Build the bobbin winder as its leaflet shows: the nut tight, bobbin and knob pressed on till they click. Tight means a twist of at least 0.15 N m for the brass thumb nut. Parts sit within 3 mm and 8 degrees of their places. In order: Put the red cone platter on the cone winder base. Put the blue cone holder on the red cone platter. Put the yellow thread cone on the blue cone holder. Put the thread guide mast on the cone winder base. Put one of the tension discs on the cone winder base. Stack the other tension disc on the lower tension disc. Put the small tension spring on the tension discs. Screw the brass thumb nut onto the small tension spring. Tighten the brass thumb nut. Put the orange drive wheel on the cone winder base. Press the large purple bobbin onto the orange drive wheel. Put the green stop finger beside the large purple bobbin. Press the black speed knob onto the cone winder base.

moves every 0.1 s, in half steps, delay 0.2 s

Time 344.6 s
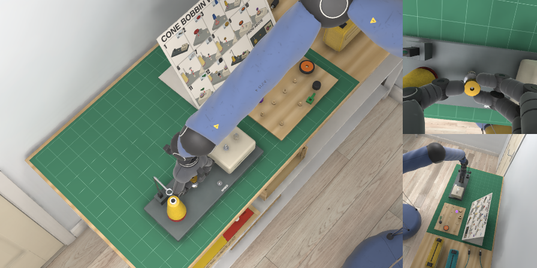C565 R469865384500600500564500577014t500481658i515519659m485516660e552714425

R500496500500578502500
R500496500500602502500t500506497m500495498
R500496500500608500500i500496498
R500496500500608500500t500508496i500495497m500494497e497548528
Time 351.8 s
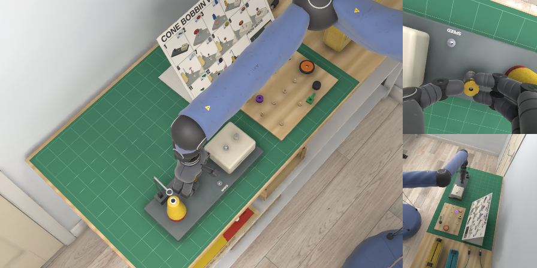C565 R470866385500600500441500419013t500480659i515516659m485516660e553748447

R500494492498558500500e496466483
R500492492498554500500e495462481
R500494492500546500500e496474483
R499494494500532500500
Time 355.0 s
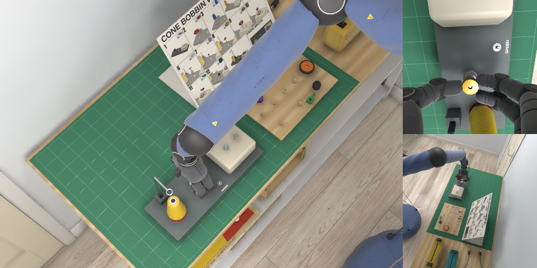C565 R469865384500600500573500431020t500477658i515518659m485521660e552719430

R501496498500396500500i500497499
R501498496500402500500t500500499i500496499
R501498498500406500500t500499500i500496499e497490472
R501496496500406500500e497500488
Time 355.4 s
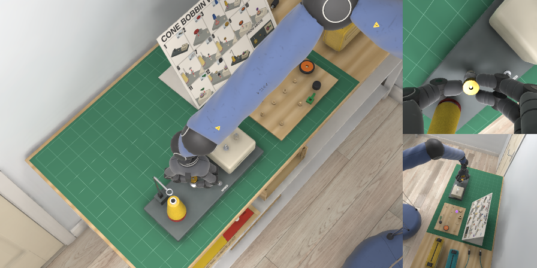C565 R469865384500600500600500503019t500478658i515518659m485521660e553711421

R500498498500410502500i500499500m500495500e496508499
R500498498500428502500i500500501e497516511
R501498496500450500500m500495500e495526520
R501496498500474500500t500502500i500499500m500499499
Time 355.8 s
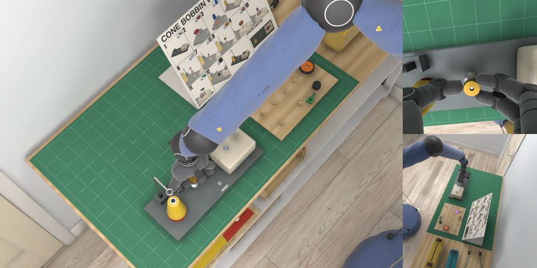C565 R469865384499600500576500565018t500478658i515518660m485518660e553708417

Rt500505498i500496498m500497498
Rt500508496i500493496m500495496
hold
R499496496500504500500t500507497i500492497m500494497e495516505
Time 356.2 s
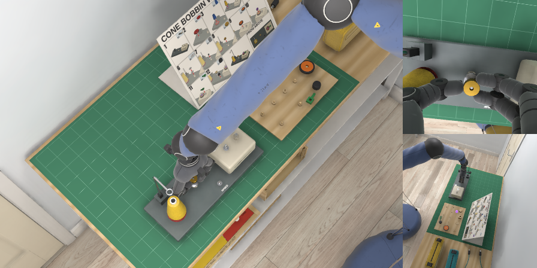C565 R469865384500600500564501577015t500480658i515518660m485516660e553710420

R499496496500524500500e491542531
R499496496500548500500t500506498e491572560
R500496498500558500500m500493497e491590570
R500496498500560498500e493592562
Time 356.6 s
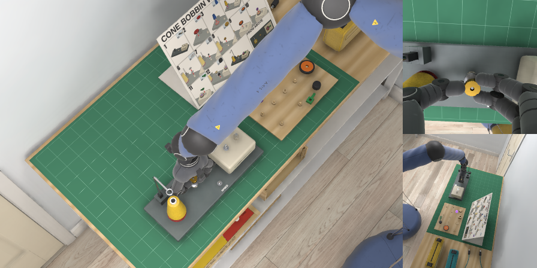C565 R469865384500600500573500569013t500482657i515517660m485516660e553713423

R499496496500560498500
R501496496502558500500
R502496493502546500500i500497498m500490495
R502496491500530500500
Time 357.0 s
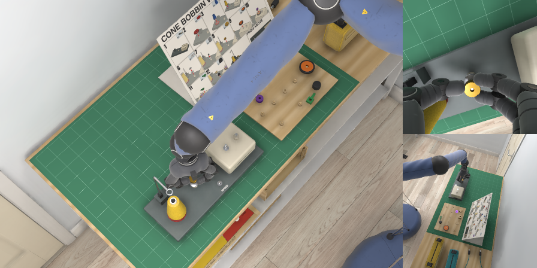C565 R469865385500600499595500532013t500482658i515515659m485519661e552728437

R501496498500498500500
hold
hold
hold
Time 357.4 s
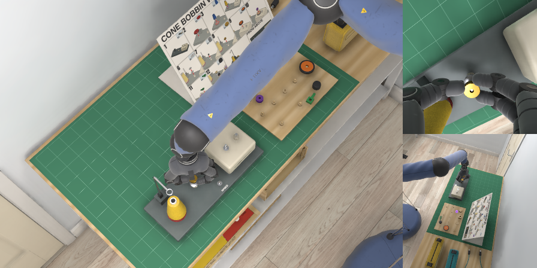C565 R469866385500600499598500522012t500481658i515513659m485520660e552730439

Rt500506497i500499500m500488495
R501498498500500500500
hold
hold
hold
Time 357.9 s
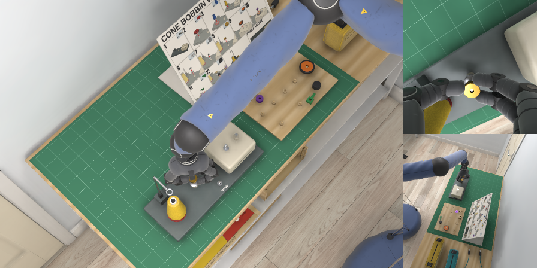C565 R469866385500600499597500523013t500481658i515513659m485520660e552730439

hold
R501498498500500500500
hold
hold
hold
R501498498500500500500
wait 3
R501496498502504501500t500504498i500501500m500491496
R501496496t500501499i500501500m500497499
R501496496502504500500t500499500m500501500
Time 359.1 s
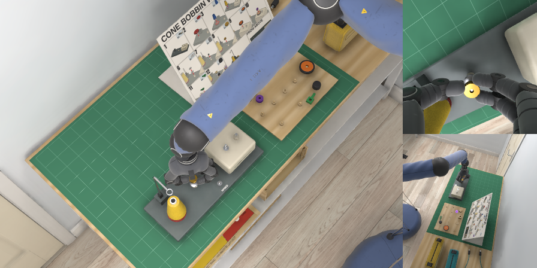C565 R469866385501600499597500523013t500481658i515513659m485520660e552730439

R501494496t500498500i500502500m500502500
Rt500497500i500504500m500503500
Rt500495500i500506500m500504500
Ri500509500m500503499
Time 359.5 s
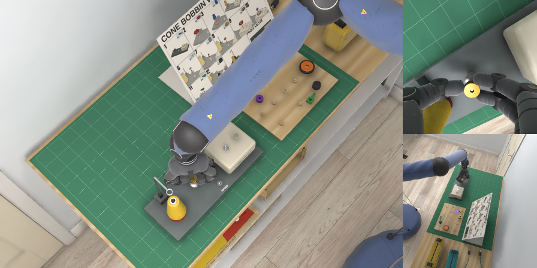C565 R469865385501600500598499521017t500479658i515515660m485522661e552730438

Ri500509500m500501499
R504494499500500502500t500498500i500508500m500501499
R511480503501500504500t500490501i500511501m500509500
R521464511500502508500t500486505i500512505m500513505
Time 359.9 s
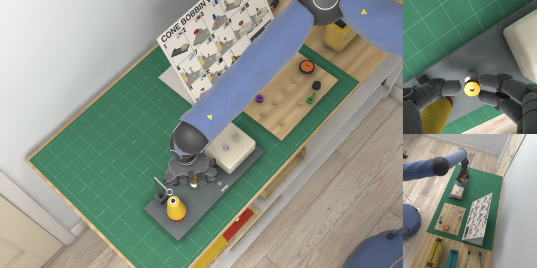C565 R469865385501600500598499521027t500475658i515524659m485525660e552730438

R547456523501502518500t500489505
R571456536502504531500m500505503
R586458546504506540500i500502501
R592464553506506548500e591466615
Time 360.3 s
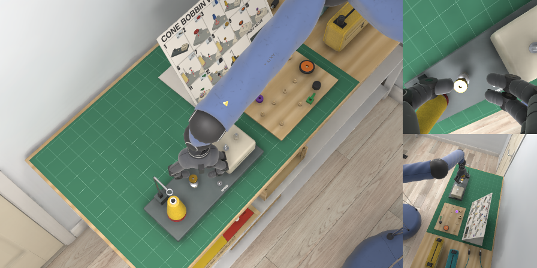C565 R475858389490600501598510520052t500462663i515536664m485537664e558724447

R592470553507506552500e588478601
R589476556509508551500e576478580
R588482560511510551500e563484562
R588486570512512548500e554502556
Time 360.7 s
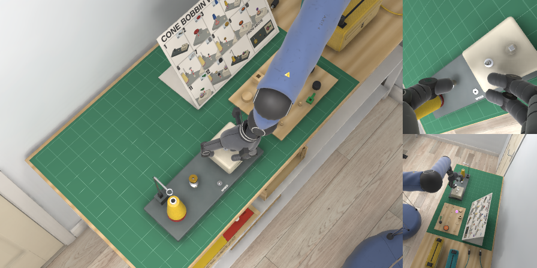C565 R494851401455589507589543516054t500461663i515537665m485537665e577716472

R592492584515514544500e547522556
R586500594513514528500e549524556
R579508600509514510500e560520559
R572512603506516500500e575516566
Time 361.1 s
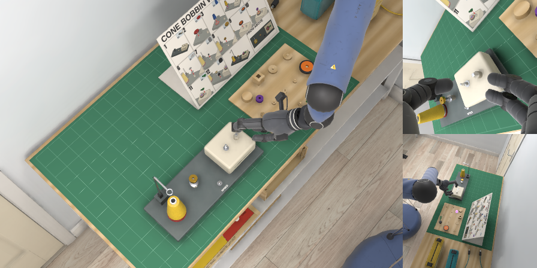C565 R512848418430569519571569514054t500461663i515537665m485537665e589715484

R568516606505516495500e588518568
R568510606502516485500e607510572
R572504603496514476500e625498567
R577500600489514466500e641492565
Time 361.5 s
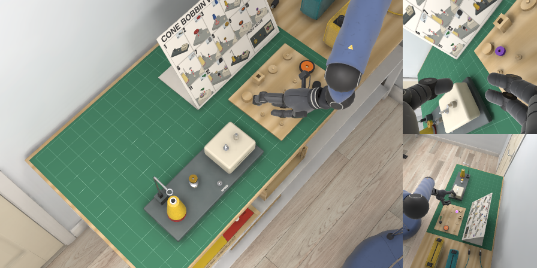C565 R528851441433568528573568509054t500461663i515537665m485537665e606718498

R580500595482514455500e642494556
R582506595476512446500e634504548
R580516595471512443500
R568528590471510450500e593558540
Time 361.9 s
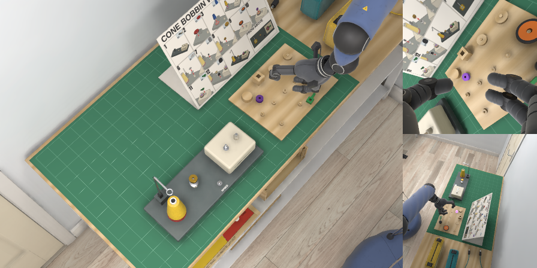C565 R545853463456586526588547496054t500461663i515537665m485537665e634717512

R558540582472508456500e571600542
R550550574476506463500e550604535
R536550561483506473500e526586522
R522544538490504484500e512566514
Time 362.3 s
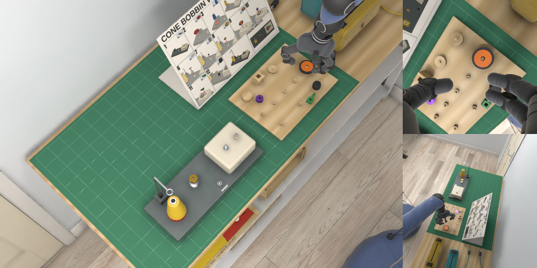C565 R561860481489599507598512484054t500461663i515537665m485537665e656729521

R510534516496502493500e500542506
R503520503
hold
hold
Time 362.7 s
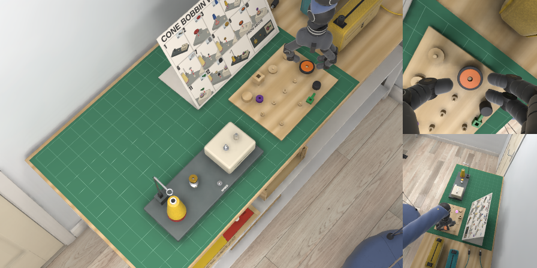C565 R565870489500600500598500481054t500461663i515537665m485537665e659743524

hold
hold
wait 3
R501510496
R501522496500500498500
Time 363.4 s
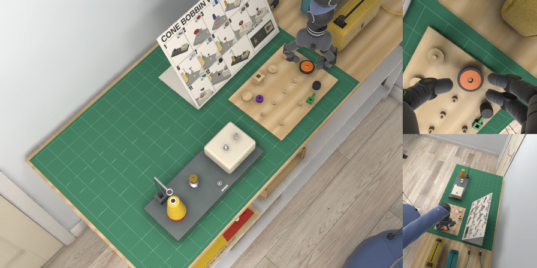C565 R565870489499600500598501481054t500461663i515537665m485537665e659743524

R501524496
R501520498t500502497i500498497m500498497e499522502
R501512498t500503498i500498500m500499500
R503508497t500503496i500497496m500497496
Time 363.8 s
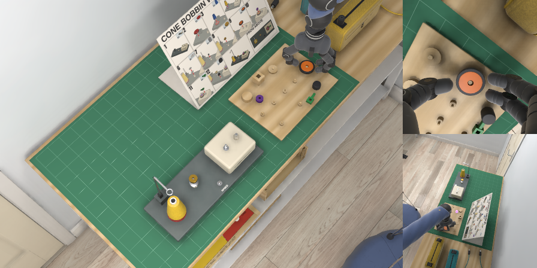C565 R565875488501600500598499481054t500461663i515537664m485537664e657745524

R500502498t500500501i500499500m500499500
R500504498t500502501i500498500m500498500
Rt500500499i500499498m500499498
R501500498t500499500i500500499m500500499
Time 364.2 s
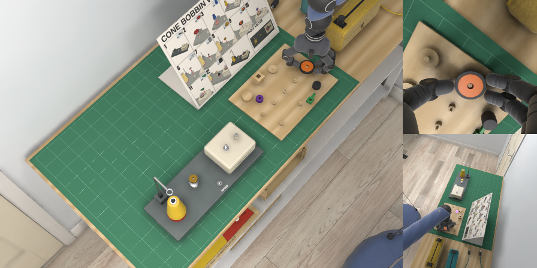C565 R565877488500600500598500481049t500464661i515535662m485535662e657747524

Rt500502500i500499499m500498499
R503498497500502500500t500504500i500497500m500497500
Rt500505498i500496498m500496498
R501496496
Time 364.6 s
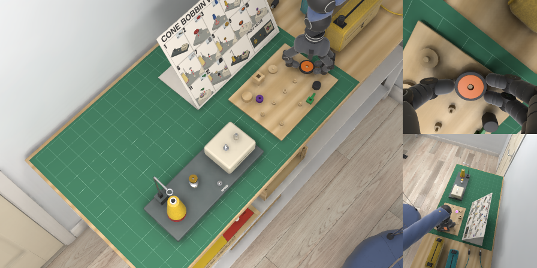C565 R565878488500600500598500481047t500465661i515534661m485533661e656747524

Rt500506496i500495498m500496498
hold
Rt500505497
hold
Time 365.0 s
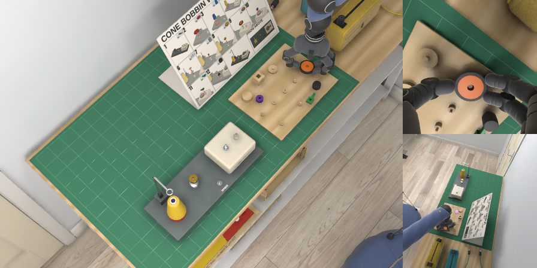C565 R565878488500600500598500480044t500466659i515533660m485532660e656747524

R501494498
R499478496
R493460489
R475448467
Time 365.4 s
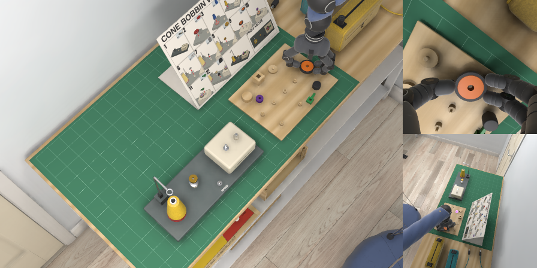C565 R565877488500600500598499480044t500466659i515532660m485532660e656747524

R453444444
R435446424e416466478
R427448417e408460472
R424450414e405464467
